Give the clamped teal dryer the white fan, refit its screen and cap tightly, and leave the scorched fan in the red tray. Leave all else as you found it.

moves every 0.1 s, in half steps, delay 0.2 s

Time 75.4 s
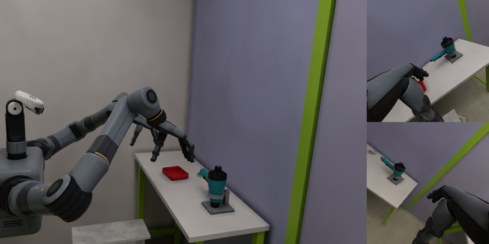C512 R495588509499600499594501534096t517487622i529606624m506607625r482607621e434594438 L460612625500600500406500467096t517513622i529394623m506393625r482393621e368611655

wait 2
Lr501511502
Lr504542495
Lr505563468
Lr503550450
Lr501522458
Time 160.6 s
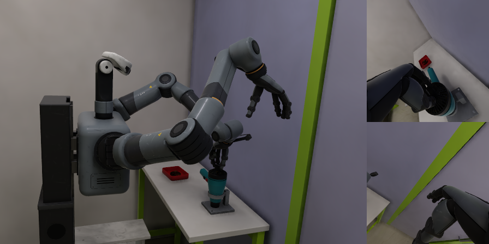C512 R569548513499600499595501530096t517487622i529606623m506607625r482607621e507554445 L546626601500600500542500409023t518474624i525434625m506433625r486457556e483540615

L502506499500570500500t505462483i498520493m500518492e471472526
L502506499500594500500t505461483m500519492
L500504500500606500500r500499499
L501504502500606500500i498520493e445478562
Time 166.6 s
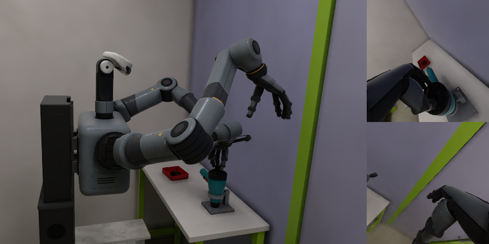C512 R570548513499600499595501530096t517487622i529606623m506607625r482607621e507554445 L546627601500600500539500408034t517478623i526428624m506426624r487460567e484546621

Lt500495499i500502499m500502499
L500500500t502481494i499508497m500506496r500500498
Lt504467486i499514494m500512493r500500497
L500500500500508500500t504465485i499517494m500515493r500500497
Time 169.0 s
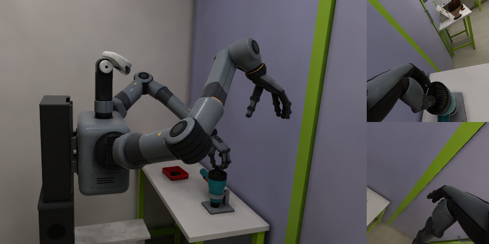C512 R569548513499600499595501530096t517487622i529606623m506607625r482607621e506554445 L545627600501600501424500565022t517472623i525434624m506434624r487458557e453544653

L501504504501588502500
L501504504499600503500t503471488i499516495m500514494r500499499
L501504502499604503500t502478493i499512497m500510496e575546462
L501504502499606503500t502483495i499510497m500508497
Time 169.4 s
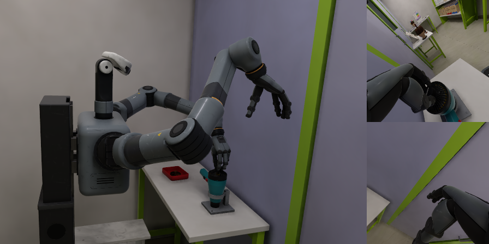C512 R569548513499600499595501530096t517487622i529606623m506607625r482607621e507554445 L545627601501600501472499596022t517472623i525434624m506434624r486458557e459560657

L501504502499608503500t501486496i499508498m500507498e582528434
L501504502501592502500t501488497i499507498m500506498
L498504501501568502500t501489497m500505498
L498504501501540502500t500495499i500504499m500503499
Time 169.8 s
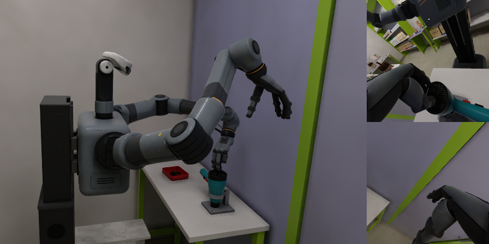C512 R570548513499600499595501530096t517487622i529606623m506607625r482607621e507554445 L545627601501600499548500588023t517473623i525433625m506433624r486457556e475569647

L499504503501520502500t500499500i500499500m500499500
Lt500501500
L498504501i500498500m500498500
L498504501501488502500t500502500i500498500m500498500
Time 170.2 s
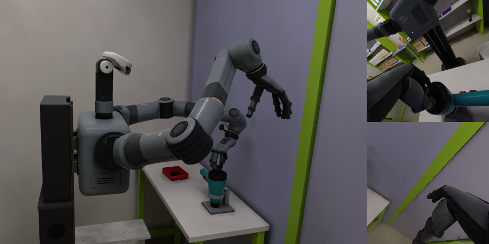C512 R570548513499600499595501530096t517487622i529606623m506607625r482607621e507554445 L546627601501600499569500572026t517474623i525432625m506432624r486457556e481571640

L498502501500468500500t500503500i500497500m500497500
L498500501500440500500t500507500i501494500m500492500r500502504e462484540
L497498499500414500500m500495500r500503506
L499496498499400498500r500502508
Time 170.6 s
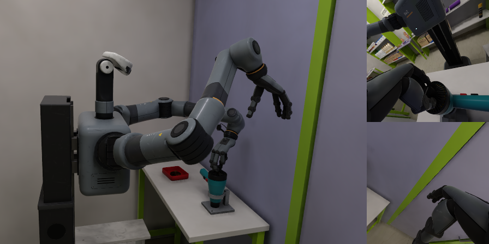C512 R570548513499600499595501530096t517487622i529606623m506607625r482607621e507554445 L545628601500600500556500583031t517477623i526429625m506429624r486457556e480571642

L497498499497394499500e419466557
L500498500497396499500r500500504
L502498499497398499500r500500503
L501498497499406498500e444448515
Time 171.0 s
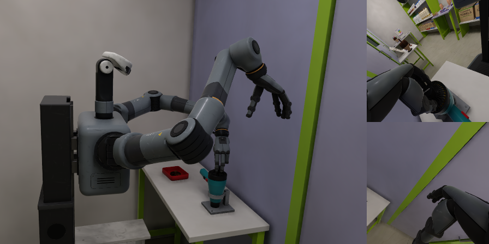C512 R570548514499600499595501530096t517487622i529606623m506607625r482607621e507554445 L545628601500600501486499599041t517482623i526425625m506424624r487460564e465565654

L499498496499422498500e460442501
L500498496499432498500
L502500499499436498500e482454488
L502498499499436498500
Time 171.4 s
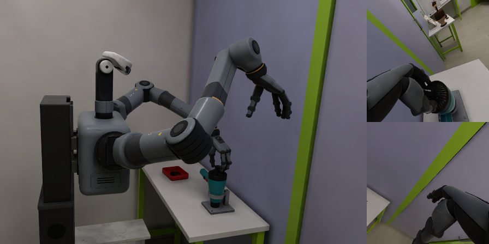C512 R569548513499600499595501530096t517487622i529606623m506607625r482607621e507554445 L545628601500600501433499575041t517482623i526425625m506424624r487460567e454554657

L499498498499436498500e496478491
L499500498499434498500
L501498497497422499500
L504498499497408499500e535502484
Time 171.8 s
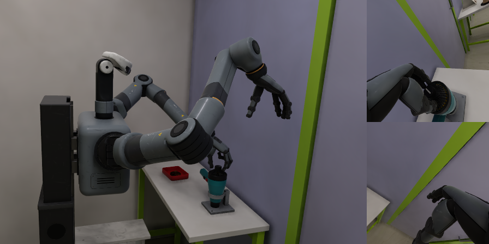C512 R570548513499600499595501530096t517487622i529606623m506607625r482607621e507554445 L545628600500600500405499530041t517482623i526425625m506424624r487460567e451547655

L504498499499400498500
L504498499499396498500e565486451
L504498499500394500500
L502498499500392500500e574488431
